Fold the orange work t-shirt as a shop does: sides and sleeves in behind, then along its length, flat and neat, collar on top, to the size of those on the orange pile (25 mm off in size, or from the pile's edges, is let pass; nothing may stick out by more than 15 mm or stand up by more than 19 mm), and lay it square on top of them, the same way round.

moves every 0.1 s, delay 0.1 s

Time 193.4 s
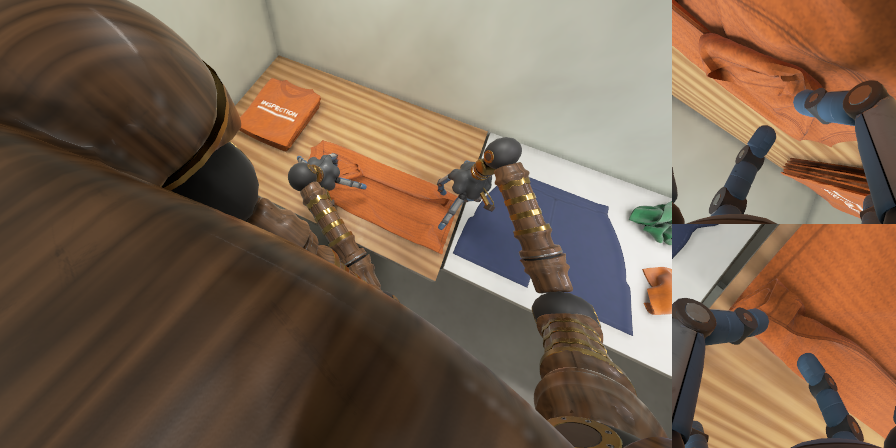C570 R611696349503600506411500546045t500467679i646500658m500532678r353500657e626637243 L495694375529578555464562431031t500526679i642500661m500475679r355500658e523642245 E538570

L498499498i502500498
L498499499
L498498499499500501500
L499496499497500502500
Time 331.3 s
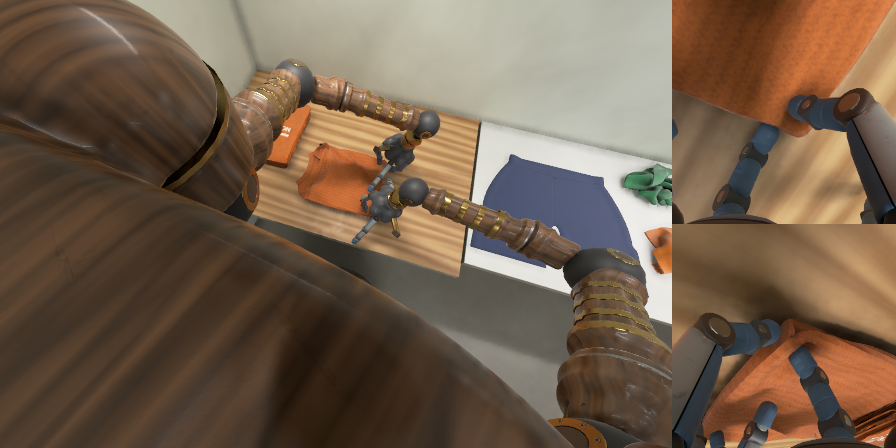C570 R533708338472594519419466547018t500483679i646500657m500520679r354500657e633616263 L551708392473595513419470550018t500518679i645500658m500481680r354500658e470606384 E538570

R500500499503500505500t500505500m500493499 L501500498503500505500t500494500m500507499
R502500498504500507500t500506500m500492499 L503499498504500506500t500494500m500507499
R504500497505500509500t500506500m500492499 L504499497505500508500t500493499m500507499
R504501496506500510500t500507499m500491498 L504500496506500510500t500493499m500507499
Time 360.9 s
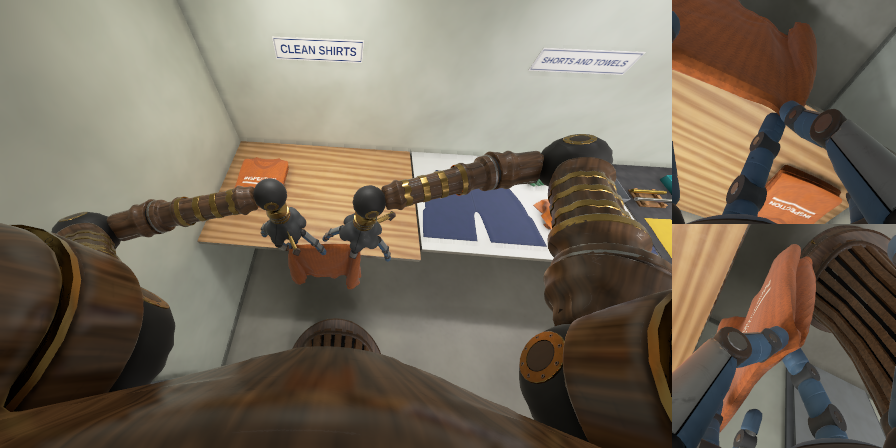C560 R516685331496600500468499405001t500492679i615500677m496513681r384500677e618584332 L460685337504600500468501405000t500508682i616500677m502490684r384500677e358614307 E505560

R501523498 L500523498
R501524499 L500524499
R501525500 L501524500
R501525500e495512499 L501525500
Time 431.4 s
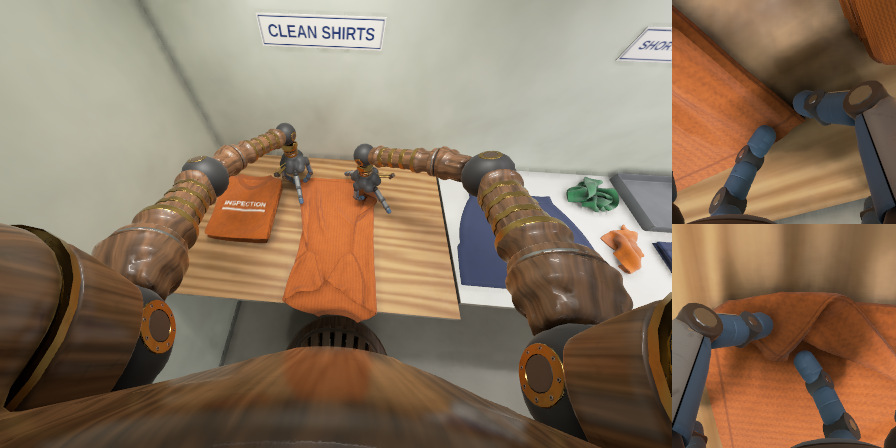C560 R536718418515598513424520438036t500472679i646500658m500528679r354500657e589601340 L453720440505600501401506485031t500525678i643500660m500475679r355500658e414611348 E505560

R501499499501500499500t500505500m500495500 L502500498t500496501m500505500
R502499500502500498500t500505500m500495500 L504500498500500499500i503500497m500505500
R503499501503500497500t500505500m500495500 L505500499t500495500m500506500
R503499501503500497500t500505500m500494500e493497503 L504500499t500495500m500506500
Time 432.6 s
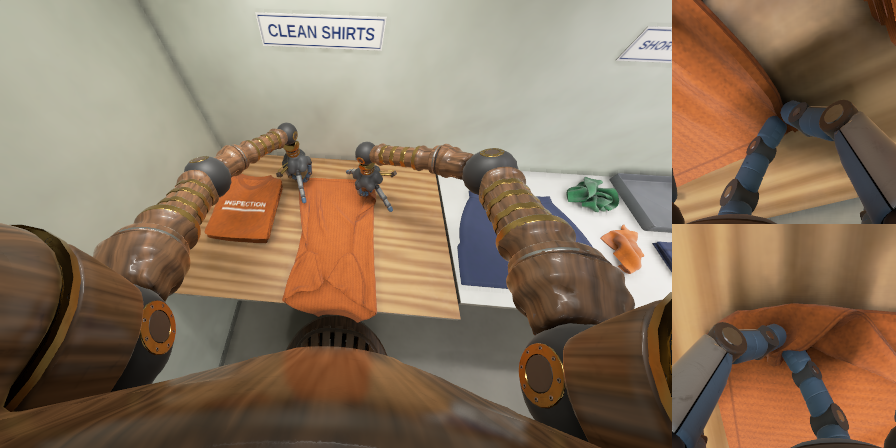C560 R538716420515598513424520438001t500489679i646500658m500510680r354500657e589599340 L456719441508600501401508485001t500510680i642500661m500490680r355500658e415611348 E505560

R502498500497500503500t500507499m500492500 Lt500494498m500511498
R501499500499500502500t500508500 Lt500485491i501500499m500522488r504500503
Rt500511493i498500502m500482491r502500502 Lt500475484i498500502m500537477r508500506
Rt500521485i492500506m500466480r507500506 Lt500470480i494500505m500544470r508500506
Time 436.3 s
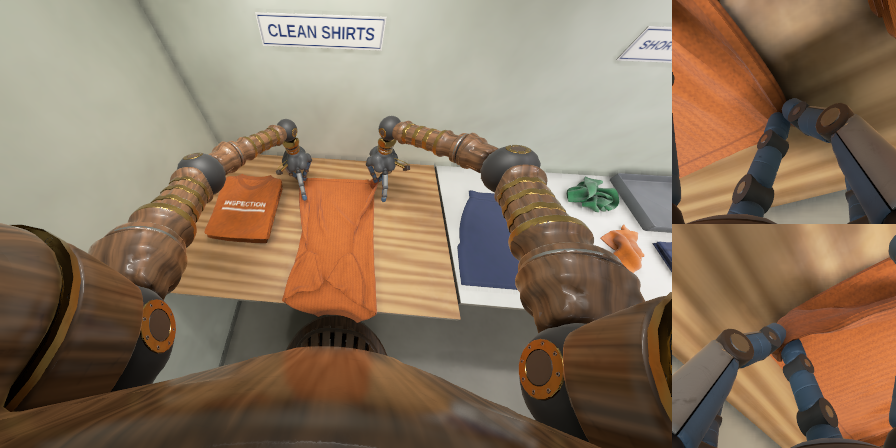C560 R548702427500600504401500487000t500489682i616500677m502507682r385500677e598596338 L457715440509600501402509485000t500512682i629500671m500494682r384500677e412609348 E505560

R503498503501506500500
R501499501
hold
hold
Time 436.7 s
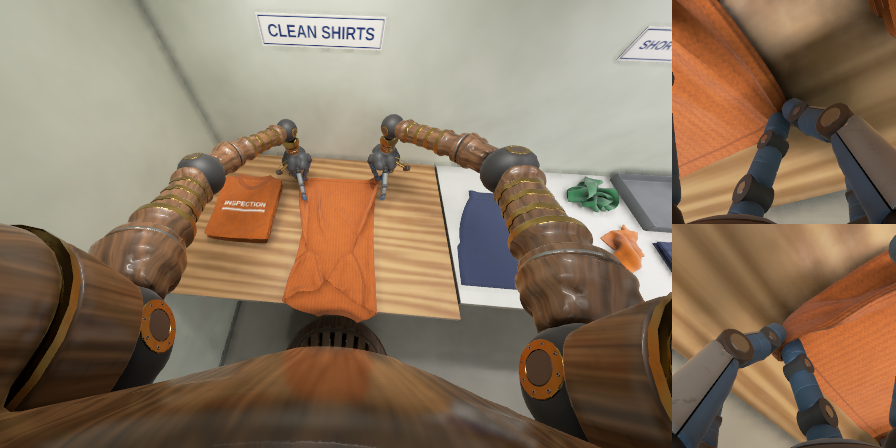C560 R550702430500600505400500496000t500489682i616500677m502507682r385500677e597596338 L457715440509600501402509485000t500512682i629500671m500494682r384500677e412609348 E505560

hold
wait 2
R503500497500501500500
R507502496
R510505496500502500500
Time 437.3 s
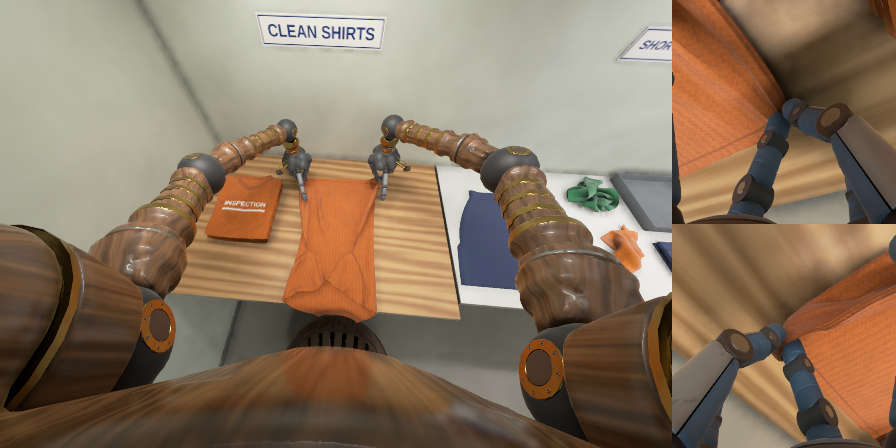C560 R551702429500600505400500496000t500489682i616500677m502507682r385500677e598596338 L457715440509600501402509485000t500512682i629500671m500494682r384500677e413609348 E505560

R511506496
R511507496501502500500
R512508496501503500500
R511509497500503500500
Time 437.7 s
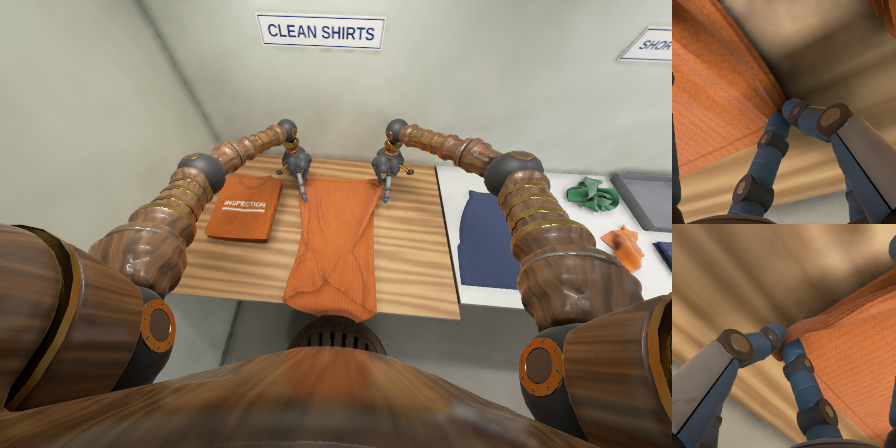C560 R555706428500600506400500499000t500489682i616500677m502507682r385500677e600598337 L457715440509600501402509485000t500512682i629500671m500494682r384500677e412609348 E505560

R509509499500502500500e492505502
R506508499
R504505500500501500500
R502503499
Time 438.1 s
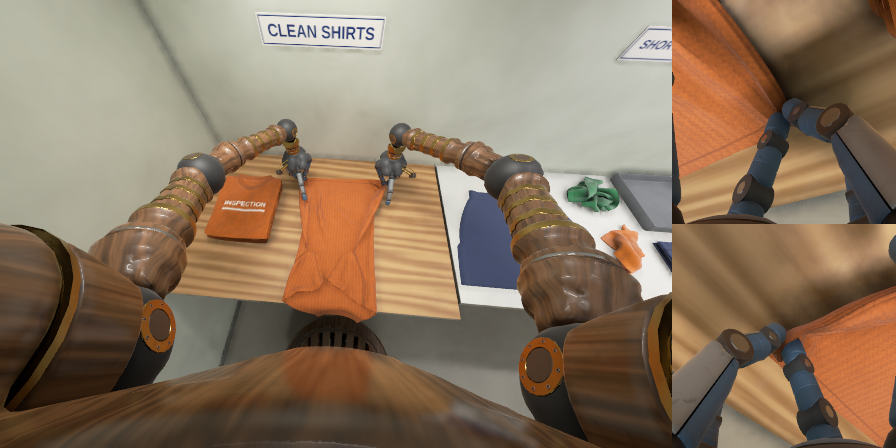C560 R559710428500600505400500502000t500489682i616500677m502507682r385500677e601599336 L457715440509600501402509485000t500512682i629500671m500494682r384500677e412609348 E505560

hold
hold
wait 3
R500498499
R497496499
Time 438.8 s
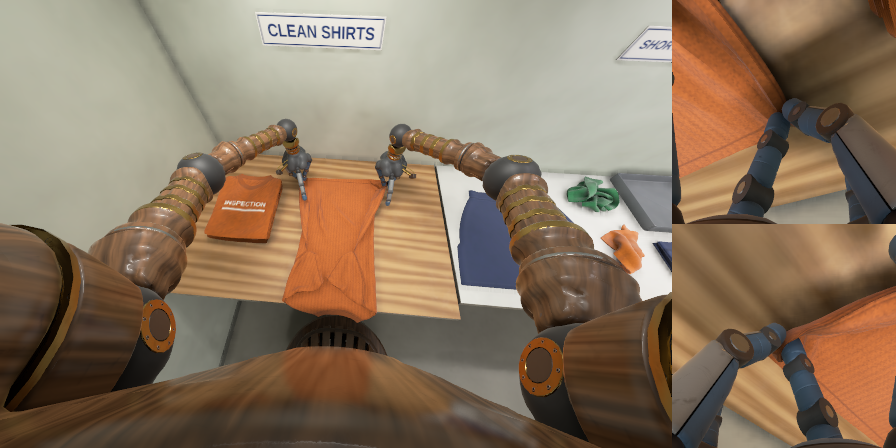C560 R559710428500600505400500502000t500489682i616500677m502507682r385500677e600600336 L457715440509600501402509485000t500512682i629500671m500494682r384500677e412609348 E505560

R494494500500501499500
R492492501
R490491502500501498500
R488491502
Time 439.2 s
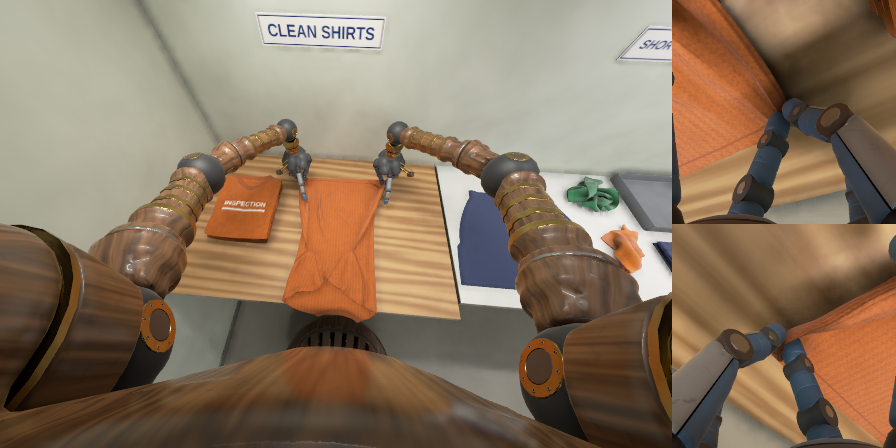C560 R557708429502600505400501503000t500489682i616500677m502507682r385500677e599599337 L457715440509600501402509485000t500512682i629500671m500494682r384500677e412609348 E505560

R486490503500501498500
R485491504500501498500
R482493504500501498500
R481496505500501497500
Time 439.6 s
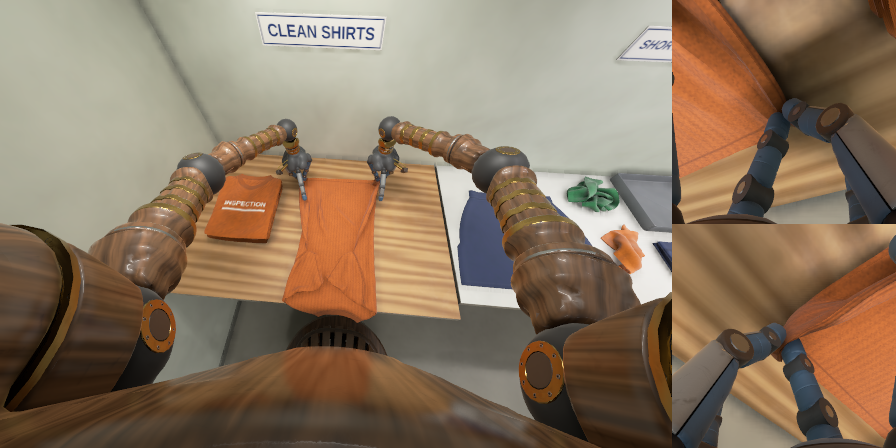C560 R550704431504600505400504505000t500489682i616500677m502507682r385500677e593597339 L457715440509600501401509485000t500512682i629500671m500494682r384500677e412609348 E505560

R479498505500501497500e465500508
R479502505501501498500e463501509
R480505506501501498500
R482508505500502497500
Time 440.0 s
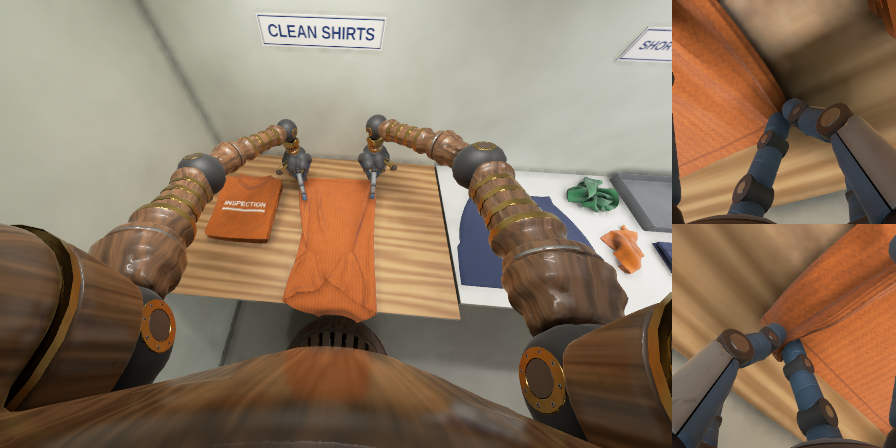C560 R541705434508600505401508506000t500489682i616500677m502507682r385500677e582597343 L457716440509600501402509485000t500512682i629500671m500494682r384500677e413609348 E505560

R483509503
R485510502501501498500
R488510502501501498500 L501498498
R490509502501501498500
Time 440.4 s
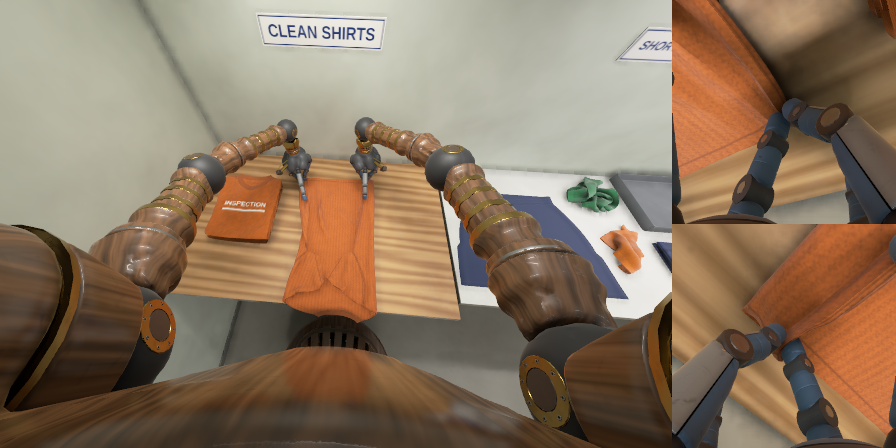C560 R534710436512599504401511508000t500489682i616500677m502507682r385500677e567600344 L457716440509600501402509485000t500512682i629500671m500494682r384500677e413609348 E505560

R492508501
R494507499500500499500
R496504498500500498500e441509489
R497500495e461506492
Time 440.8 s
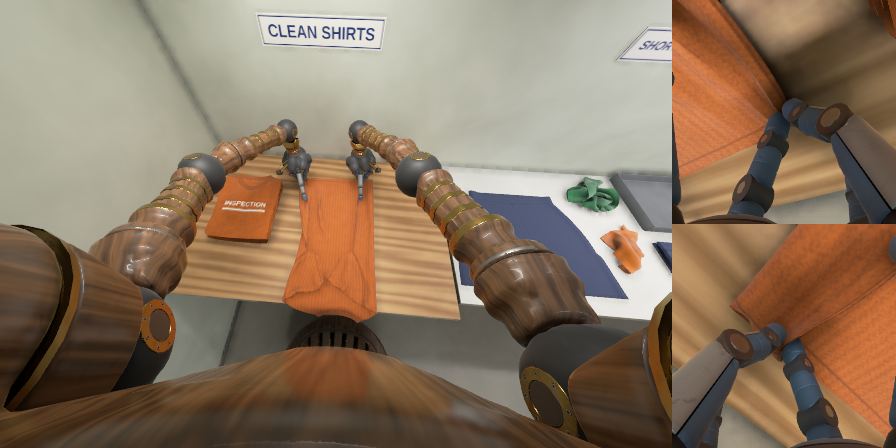C560 R531715438513599503401513509000t500489682i616500677m502507682r385500677e549603342 L457716440509600501402509485000t500512682i629500671m500494682r384500677e413609348 E505560

Re485503496
R504497494501501500500
hold
hold
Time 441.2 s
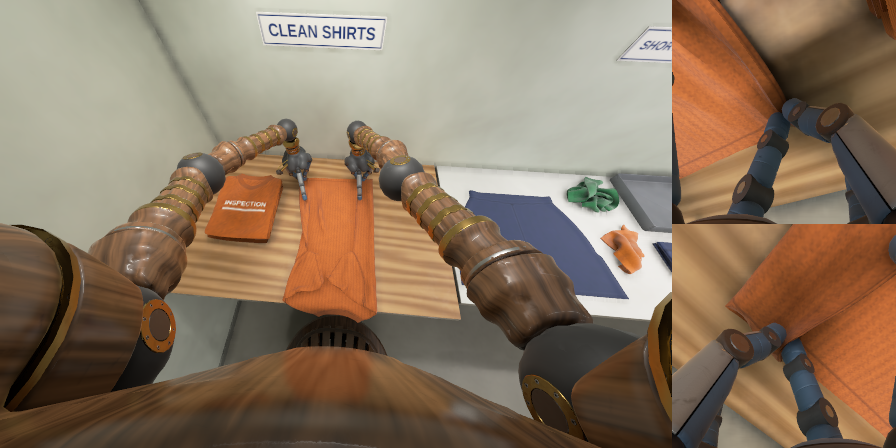C560 R530715439515599504401514510000t500489682i616500677m502507682r385500677e539604340 L458715440509600501402509485000t500512682i629500671m500494682r384500677e413609348 E505560

R501497493t500530480i501500500m498459471r499500500
Rt500519486i510500495m498474483r490500496e495501498
Rt500501495i517500491m498498494r481500490
R502497492t500492498i522500486m498514499r478500486
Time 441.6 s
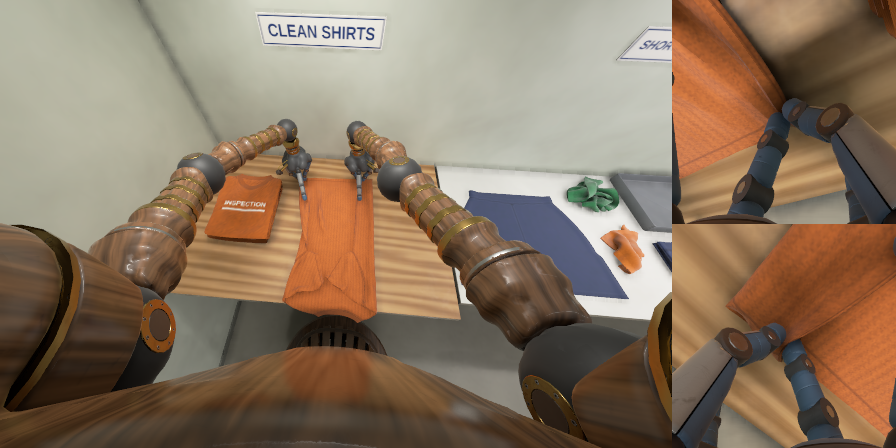C560 R530715439514599504401514510000t500489681i622500674m502507682r378500674e538605340 L458715440509600501402509485000t500512682i629500671m500494682r384500677e413609348 E505560

R502497492500500499500t500491499i519500487m498519500r482500487
R502498491t500491500i513500490m499515498r487500490
Rt500497500i507500494m500505498e506502501
Rm500499499r496500497
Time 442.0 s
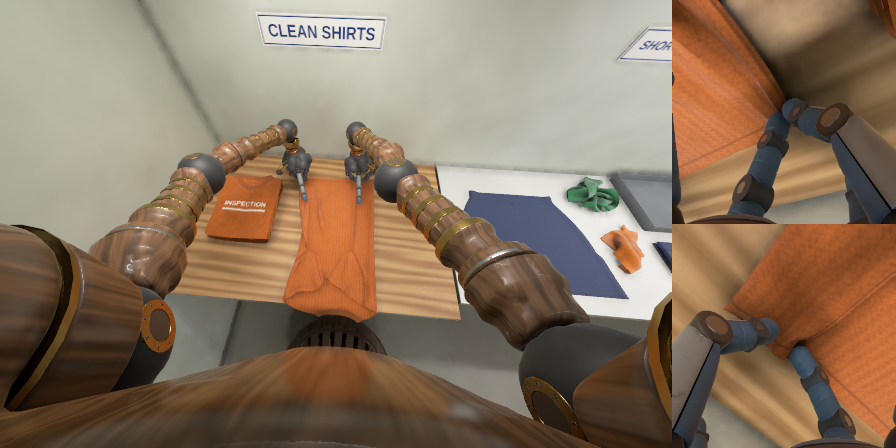C560 R530715438515599503402515510023t500479679i644500659m500522679r356500659e536605339 L458715440509600501402509485000t500512682i629500671m500494682r384500677e413609348 E505560

R503497493t500501500m500498500e515499504
R501497492500500500500e518499504
Rm500499500e512500503
R502497493
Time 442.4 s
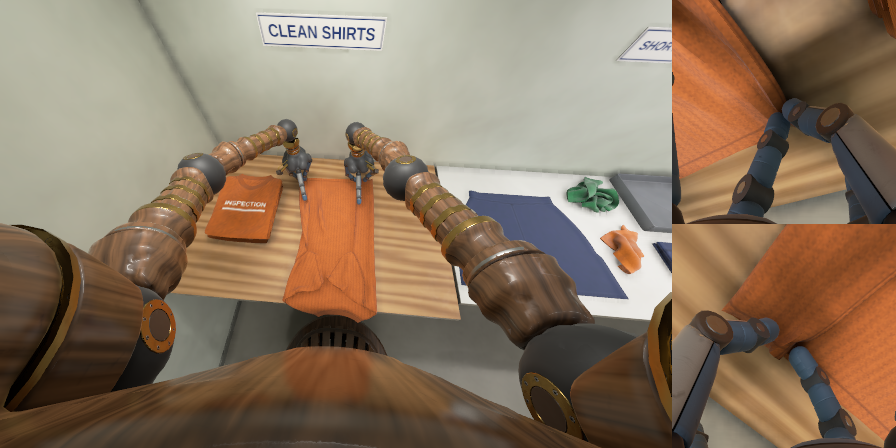C560 R530715438516599503402515510021t500480679i646500657m500521679r354500657e542605341 L458716440509600501402509485000t500512682i629500671m500494682r384500677e413609348 E505560

hold
hold
hold
hold
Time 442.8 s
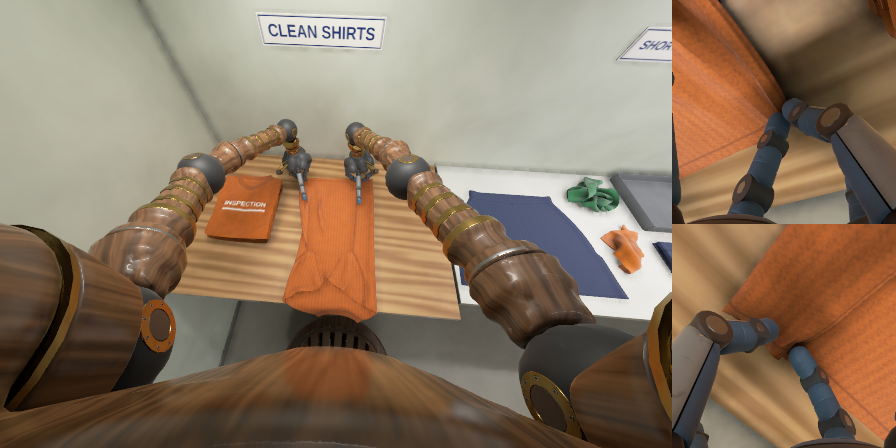C560 R530715438516599503402516510021t500480679i646500657m500520679r354500657e543604341 L458715440509600501402509485000t500512682i629500671m500494682r384500677e413609348 E505560

R501491493t500494500m500506500
R501485492t500492500m500508500
R504481492500501501500
R502481491
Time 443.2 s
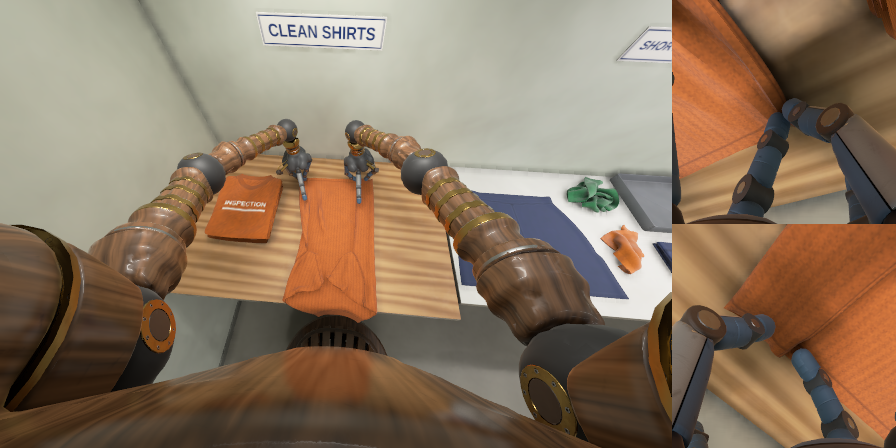C560 R530712437516599504402516510033t500474679i646500657m500526679r354500657e552602343 L458715440509600501402509485000t500512682i629500671m500494682r384500677e413609348 E505560

R501479491500501501500m500501500
R500478490500502501500
R500478488499502502500
R500479487499502502500
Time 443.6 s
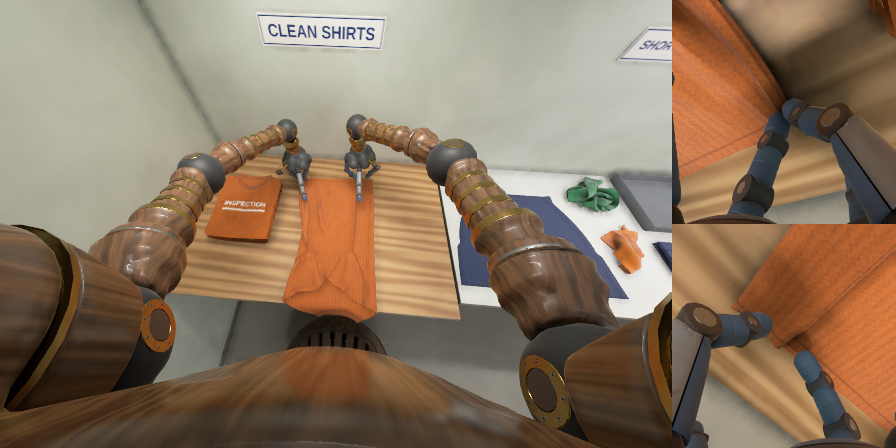C560 R529703433515599504402514513036t500472679i646500657m500528679r354500657e567596345 L457715440509600501402509485000t500512682i629500671m500494682r384500677e413609348 E505560

R501481483
R500482480500502501500
R499485475499502501500e521490498
R499488471499502502500
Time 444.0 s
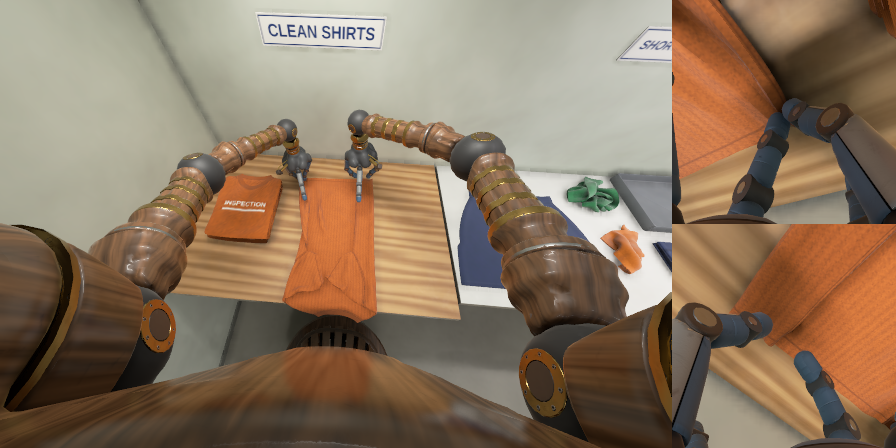C560 R529695426513599503402513515036t500472679i646500657m500528679r354500657e579592345 L457715440509600501402509485000t500512682i629500671m500494682r384500677e413609348 E505560

R498489468499502502500
R497492464499503502500
R496495460499503501500e520500494
R496497457499503501500e520500493
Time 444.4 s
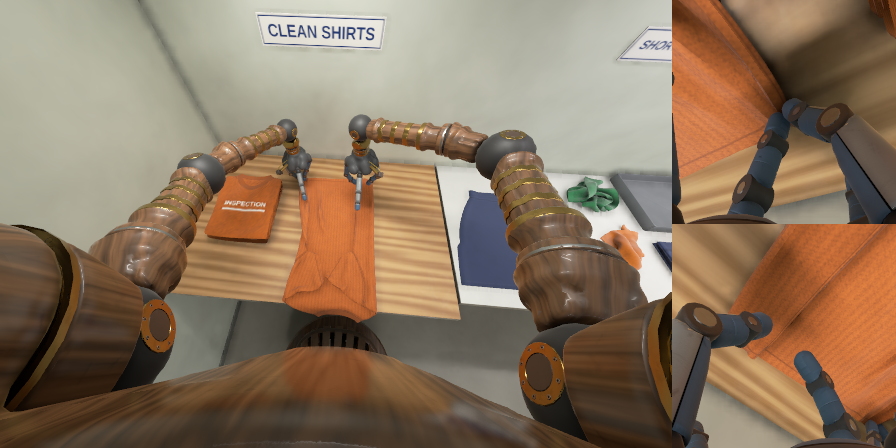C560 R527691412511599503402510519036t500472679i646500657m500528679r354500657e592589342 L457715440509600501402509485000t500512682i629500671m500494682r384500677e413609348 E505560

R494498455499502502500e518502493
R493500454499502502500e517505492
R493501452499503502500e515507492
R492502451499503501500e513507492
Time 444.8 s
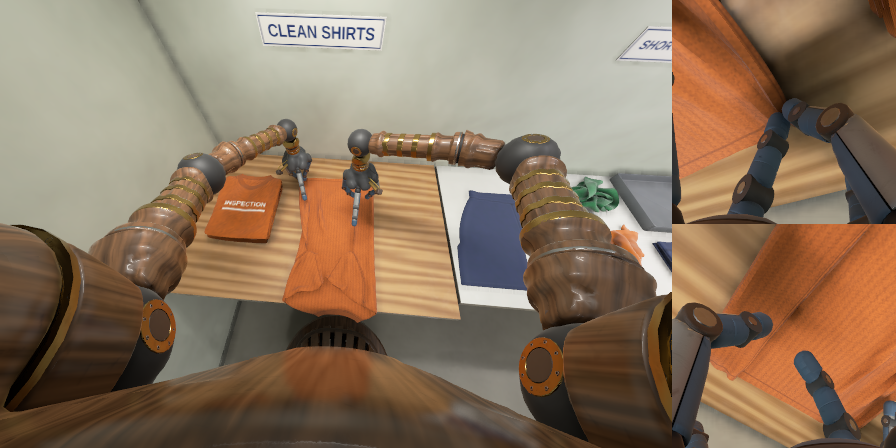C560 R524691392509600503403508523036t500472679i646500657m500528679r354500657e602588339 L457715441509600501402509485000t500512682i629500671m500494682r384500677e413609348 E505560

R490501452499503501500e509509493
R489501453499503502500e507509494
R489500455498502502500e505508495
R488499457499502501500e501508497
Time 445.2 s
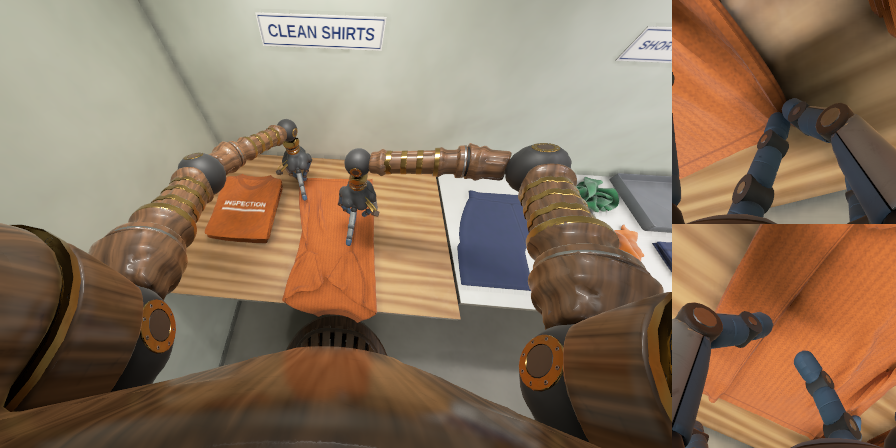C560 R520691372507600503404506527036t500472679i646500657m500528679r354500657e608591335 L457715441509600501402509485000t500512682i629500671m500494682r384500677e413609349 E505560

R486499458499503501500e499509498
R485499459499503502500e498510498
R485499461499502502500e497510498
R485499463499502501500e494511499
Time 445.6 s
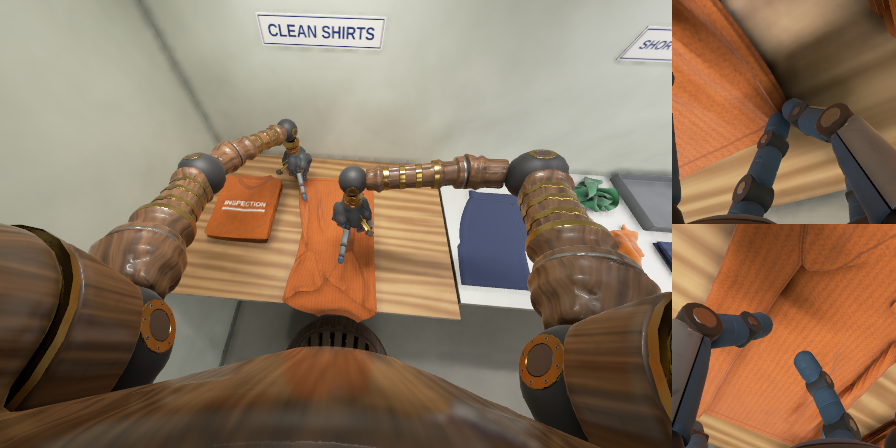C560 R513691354505600502405504531036t500472679i646500657m500528679r354500657e609594334 L457715441509600501402509485000t500512682i629500671m500494682r384500677e413609349 E505560

R484500465500503501500e492511500
R483501466500503502500e491512500
R484502468499502502500e490512500
R484503469499502501500
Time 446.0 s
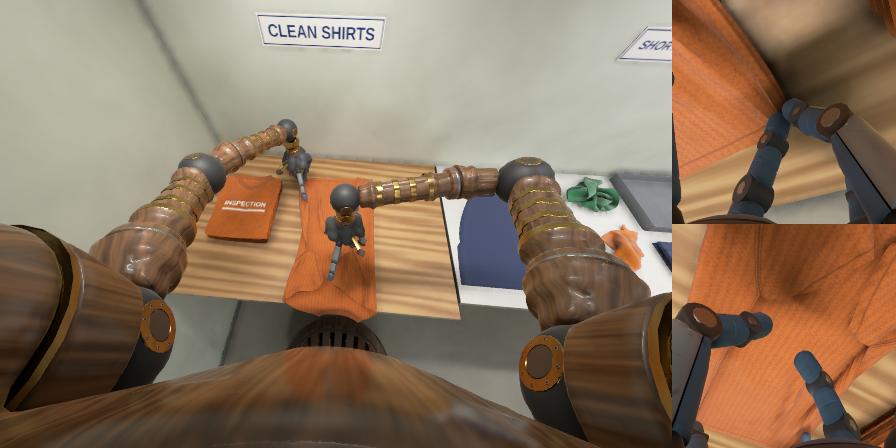C560 R506691339503600502406502535036t500472679i646500657m500528679r354500657e606599334 L457715441509600501402509485000t500512682i629500671m500494682r384500677e413609349 E505560

R484504470500502501500
R484505471500502501500
R485506474500502501500
R485506475500502502500
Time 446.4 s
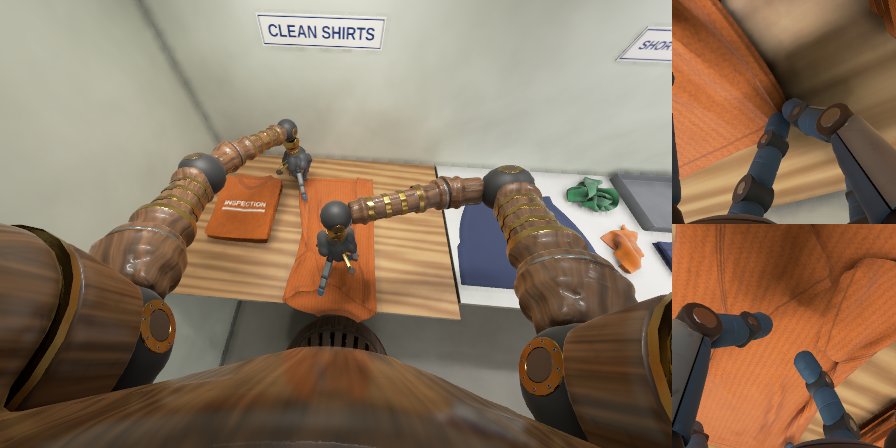C560 R499694326501600502408501538036t500472679i646500657m500528679r354500657e601606334 L457715441509600501402509485000t500512682i629500671m500494682r384500677e413609349 E505560

R486507477
R488507478500502501500e487511499
R489507479e488510499
R489507482500501501500e489510498
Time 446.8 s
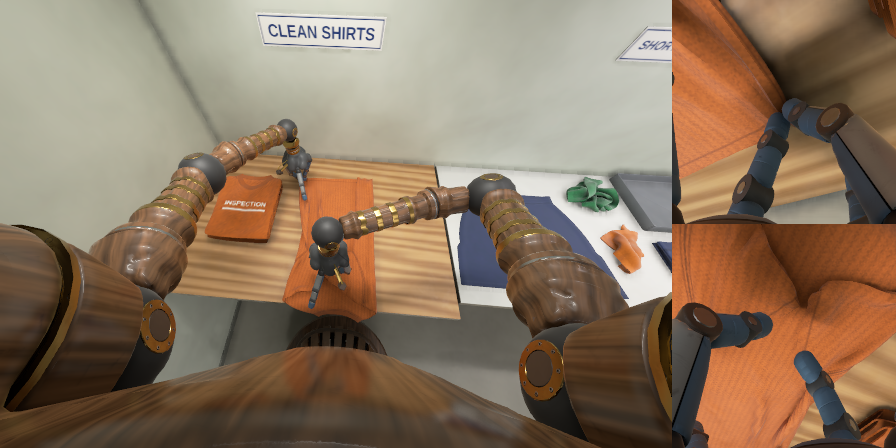C560 R492697317500600502409499541036t500472679i646500657m500528679r354500657e594612333 L457715441509600501402509485000t500512682i629500671m500494682r384500677e413609349 E505560

R490506484500501501500e491510498
R491505485500501501500e492509498
R492505486500501501500e493508498
R494504488
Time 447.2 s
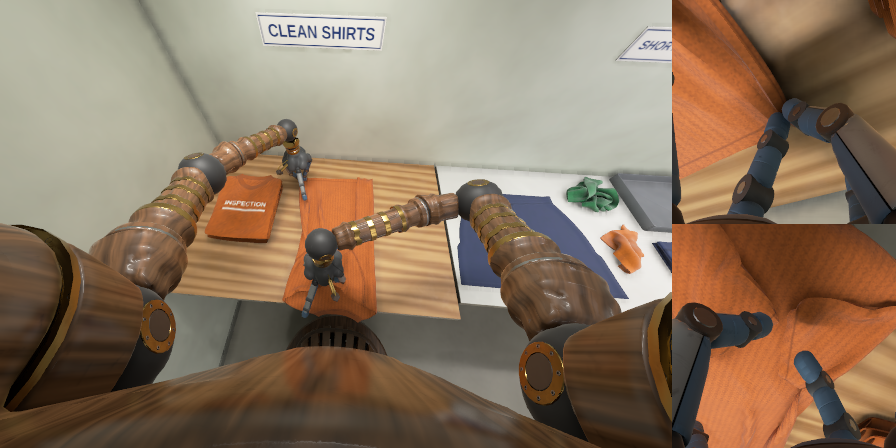C560 R488700310499600502409498542036t500472679i646500657m500528679r354500657e589617332 L458715441509600501402509485000t500512682i629500671m500494682r384500677e413609349 E505560

R497502493
hold
hold
hold
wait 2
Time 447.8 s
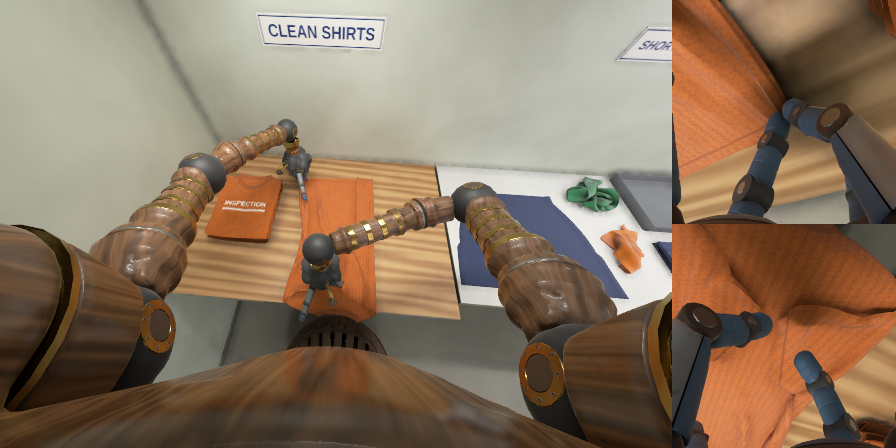C560 R486701308498600502410498543036t500472679i646500657m500528679r354500657e587618332 L458715441509600501402509485000t500512682i629500671m500494682r384500677e413609349 E505560

R501500499
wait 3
R501502500500502501500
R501504500501503502500
R501506500502503503500
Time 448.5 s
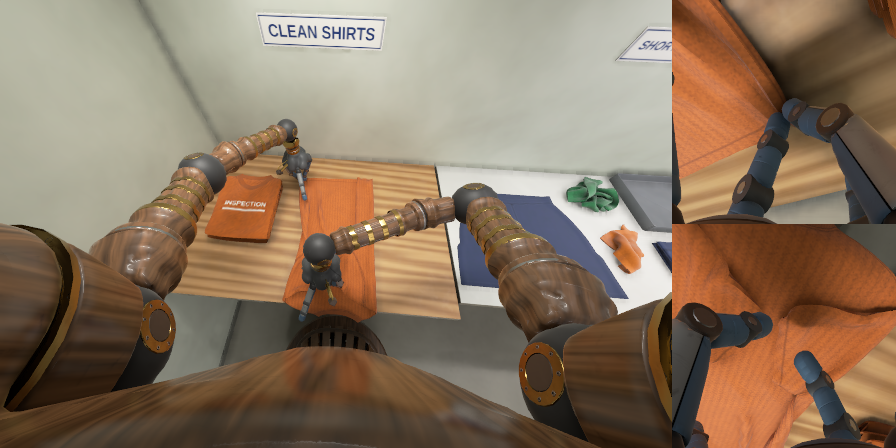C560 R486701308498600502410497544036t500472679i646500657m500528679r354500657e588619332 L458715441509600501402509485000t500512682i629500671m500494682r384500677e413609349 E505560

R500508501502504503500
R500510501502505503500
R500512500502506504500
R500513501502506504500
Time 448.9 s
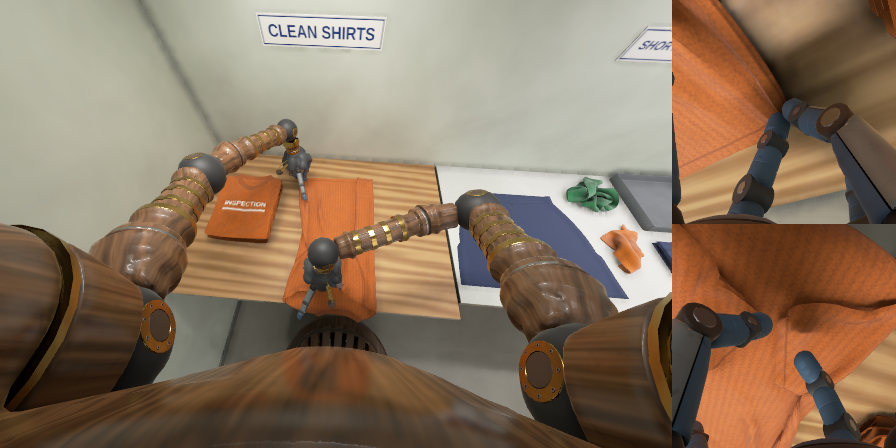C560 R486706309493600505414492550036t500472679i646500657m500528679r354500657e590622329 L458715441509600501402509485000t500512682i629500671m500494682r384500677e413609349 E505560

R500514501502506504500
R501514500503506504500
R501514500503506504500
R500513499502505504500
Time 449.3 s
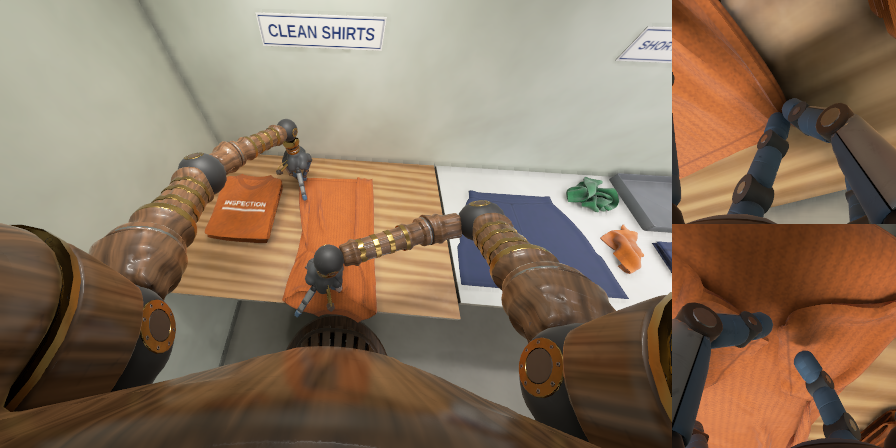C560 R486712310488599509420485557036t500472679i646500657m500528679r354500657e594627324 L457715441509600501402509485000t500512682i629500671m500494682r384500677e413609349 E505560

R500511499502504504500
R501509499502504503500e506504494
R501507499501503502500
R501504499
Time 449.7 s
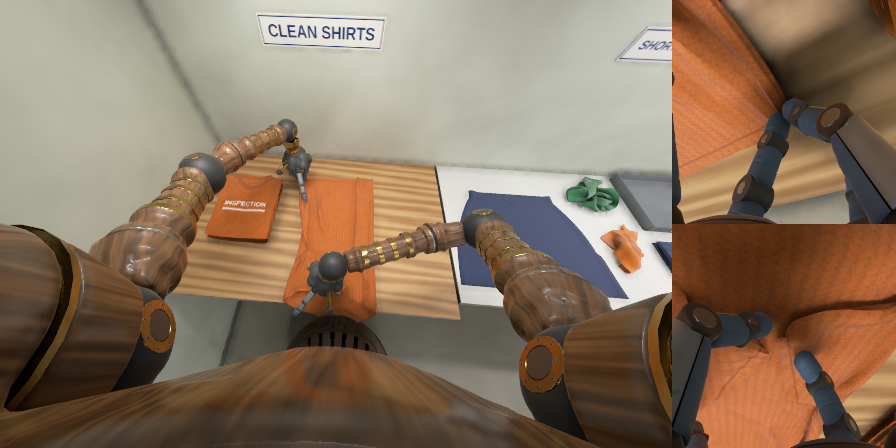C560 R485717310484598513424480562036t500472679i646500657m500528679r354500657e597631320 L457715441509600501402509485000t500512682i629500671m500494682r384500677e413609349 E505560

hold
hold
hold
R499499500501500501500t500505500m500495500
R498499501502500502500
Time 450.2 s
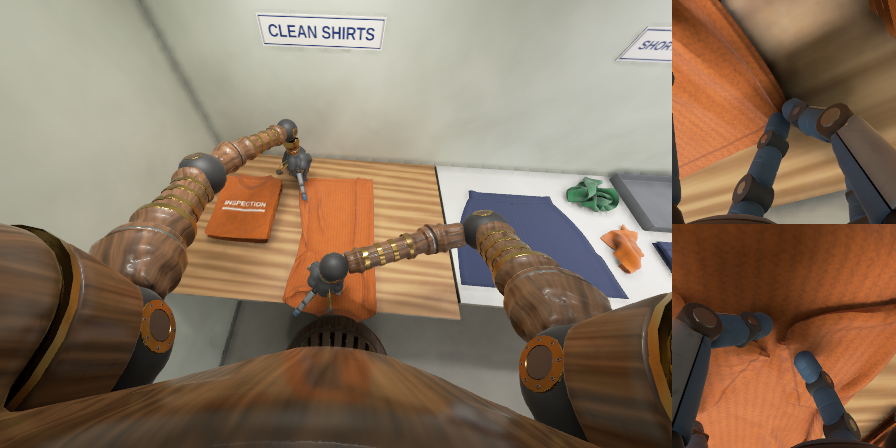C560 R485718310484598513425479563036t500472679i646500657m500528679r354500657e598631319 L457715441509600501402509485000t500512682i629500671m500494682r384500677e413609349 E505560

R498500501503500503500t500505500m500495500
R499500501503500503500t500505500m500495500
R499499500t500505500m500495500
R498498501500500500500t500505500m500495500
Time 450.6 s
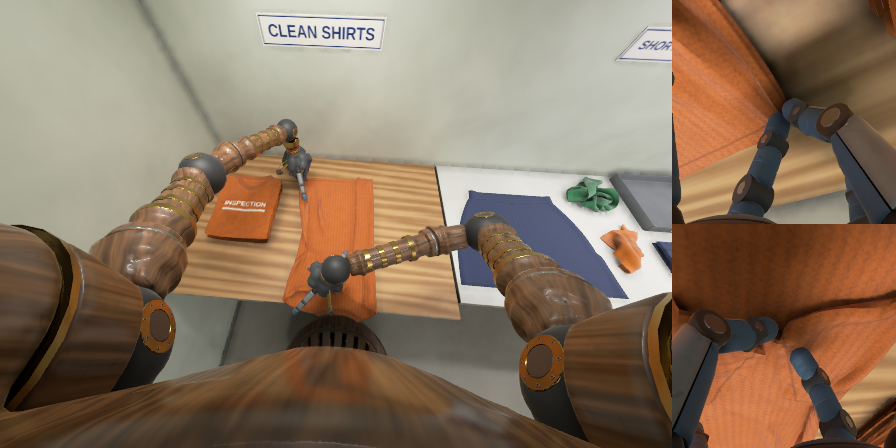C560 R484718311480597516426474562022t500480679i646500657m500521679r354500657e599632318 L457715441509600501402509485000t500512682i629500671m500494682r384500677e413609349 E505560

R498498501499500499500t500505500m500495500
R498499501499500499500t500505500m500495500
R498499501498500498500t500505500m500494500
R499498501497500496500t500505500m500494500
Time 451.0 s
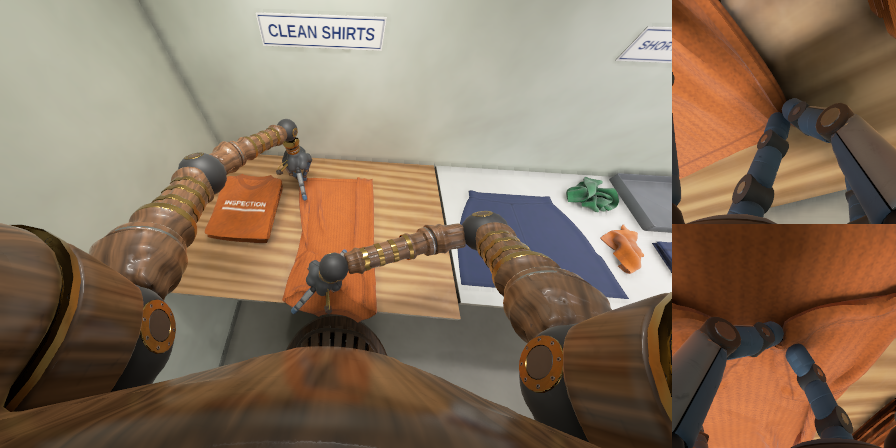C560 R483717312481597515425476562010t500486679i646500657m500515679r354500657e598632319 L457715441509600501402509485000t500512682i629500671m500494682r384500677e413609349 E505560

R499498501496500495500t500505500m500494500
R498498501496500495500t500505500m500494499
Rt500506500m500492501
R500499500499500498500t500507500m500492500
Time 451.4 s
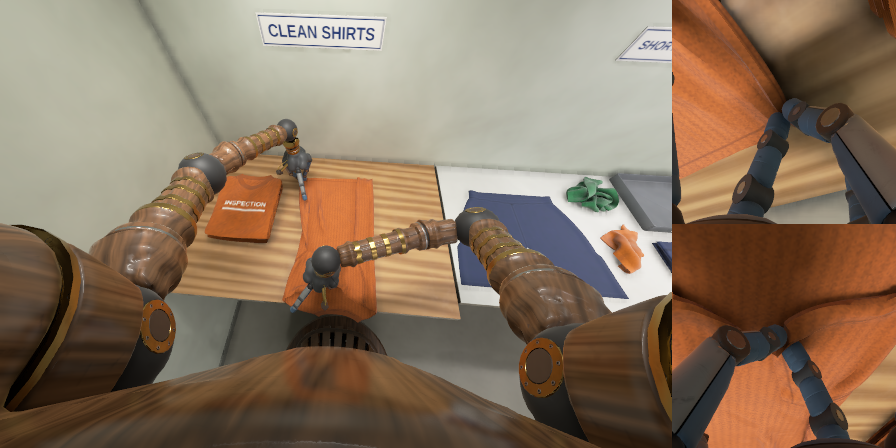C560 R483717313488599509424485563001t500490680i646500657m500511681r354500657e593631321 L458715441509600501402509485000t500512682i629500671m500494682r384500677e413609349 E505560

R500499499t500508499m500491498
Rt500515491i496500503m500477489r502500502
Rt500523484i492500506m500462478r506500505
Rt500530478i492500506m500453468r509500508
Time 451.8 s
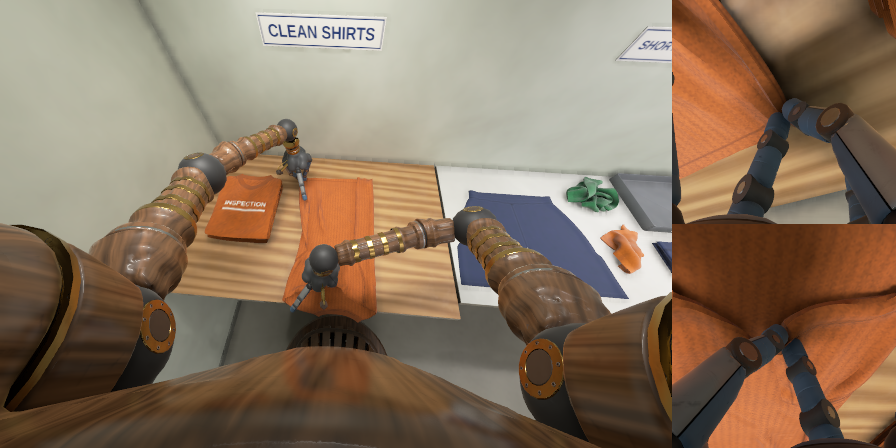C560 R482717313489599509424486563000t500491682i643500659m500509683r355500658e591631322 L457715441509600501402509485000t500512682i629500671m500494682r384500677e413609349 E505560

Ri492500506r508500506
Ri492500506r508500506
Ri492500505r508500506
R501499499i492500505m500459471r508500505
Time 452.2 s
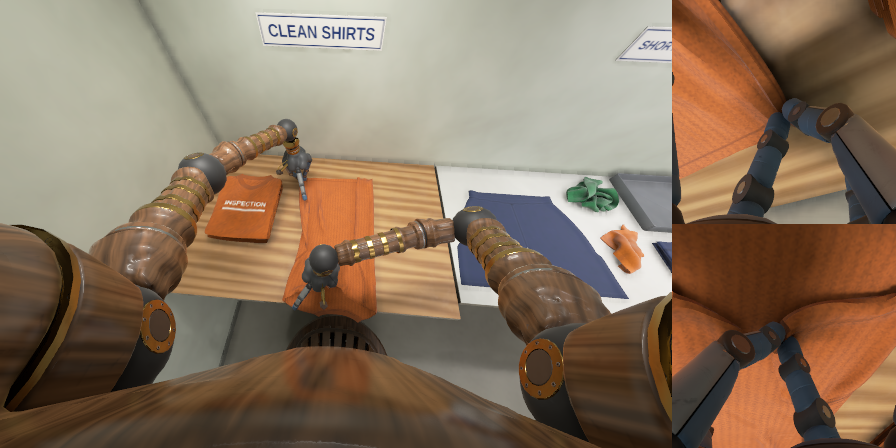C560 R482717313489599509424486563000t500488683i633500667m500504681r365500667e591631322 L457715441509600501402509485000t500512682i629500671m500494682r384500677e413609349 E505560

Ri492500505r508500505
R502497498i493500504
R503495498499499499500i493500504r506500504
R505493498498497497500i493500504r506500503
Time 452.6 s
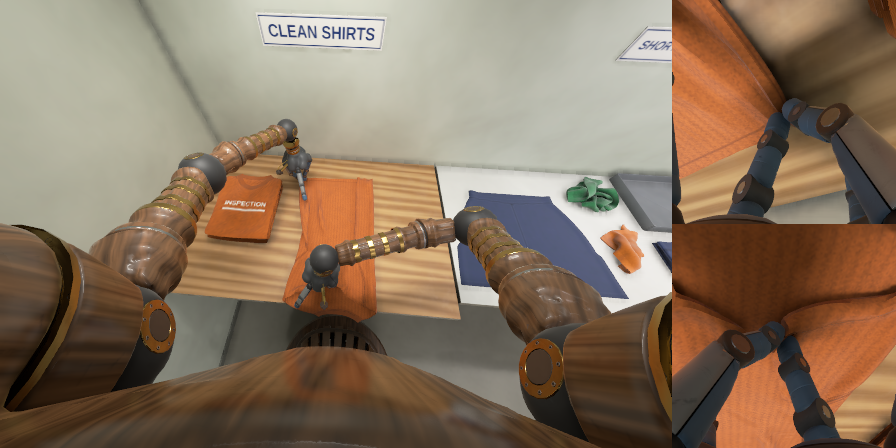C560 R483716312490599508424487563000t500488683i624500672m500504681r374500672e592631322 L457715441509600501402509485000t500512682i629500671m500494682r384500677e413609349 E505560

R506491497497497497500i494500503r503500502
R507489497497497497500i495500503r501500500
R508489497497496496500r502500500
R507490497497496496500i498500501r501500500
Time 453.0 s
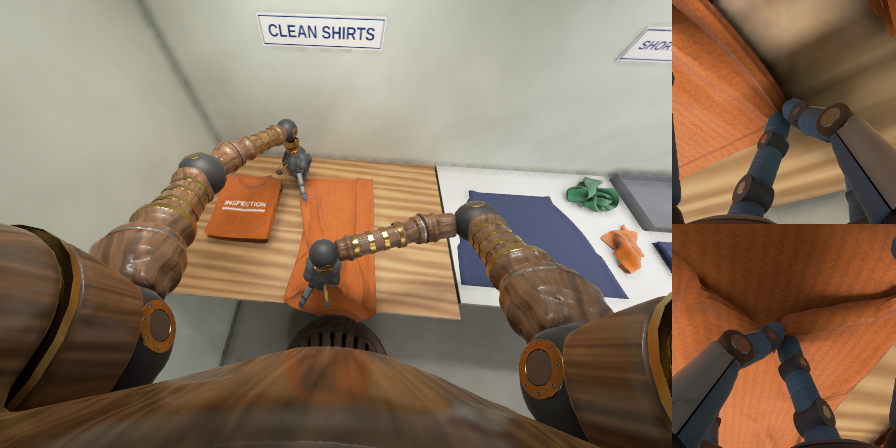C560 R486712312494600504420493560000t500488683i617500676m501504681r379500675e592628324 L458715441509600501402509485000t500512682i629500671m500494682r384500677e413609349 E505560

R506490497498497496500m499461472r504500501
R506492497498498497500r505500502e497491507
R505494497498498498500
R503496498
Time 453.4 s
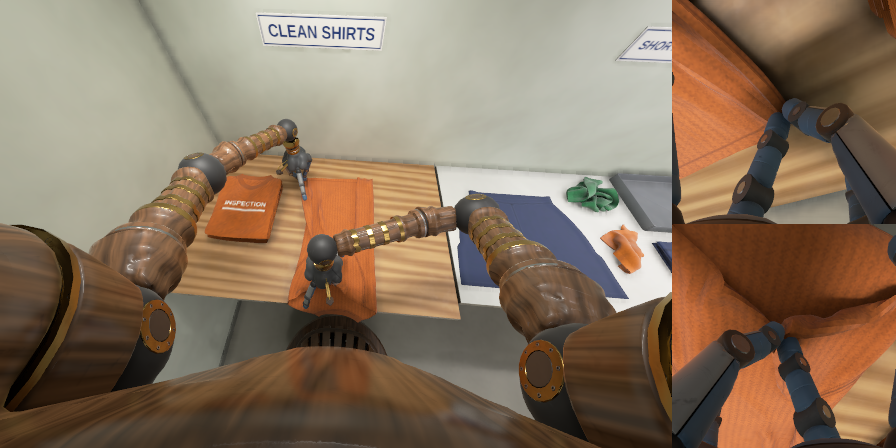C560 R488708311499600500417499556000t500488683i615500677m501503681r384500676e591624327 L458715441509600501402509485000t500512682i629500671m500494682r384500677e413609349 E505560

R501498499500500499500
R500499499500500499500
hold
R501500499
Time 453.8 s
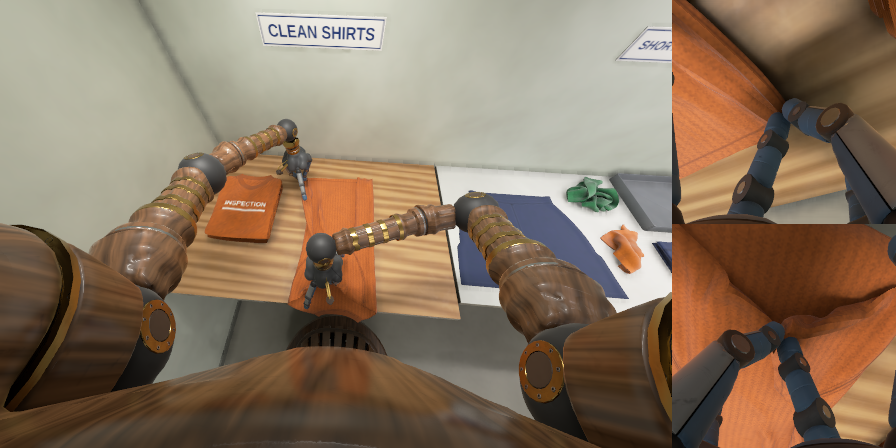C560 R489708311500600500417500556000t500488683i615500677m501503681r385500677e590623328 L457715441509600501402509485000t500512682i629500671m500494682r384500677e413609349 E505560

hold
R503499499 L502496498
R505498498500499500500 L504492498501501500500
R507497498500498500500 L505490498501502501500
R507496498500498500500t500535478 L506489498
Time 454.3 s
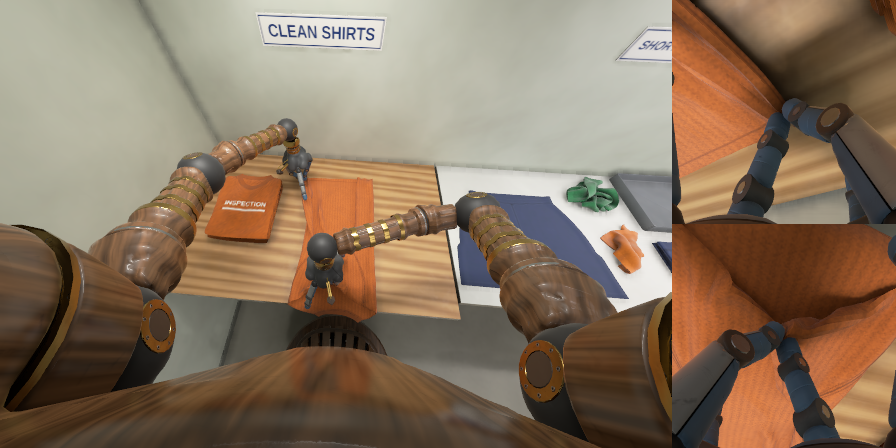C560 R490707310500600500417500555000t500487683i615500677m499503681r385500677e591623328 L458714441509600502401509486000t500512682i629500671m500494682r384500677e412608349 E505560

R509496499500498500500t500536478 L507488498500502501500
R510497499500498500500t500537478 L508487497501502501500
R511496498500498500500 L509486497501502501500
R512496498500497500500m504461472 L511486498501503501500
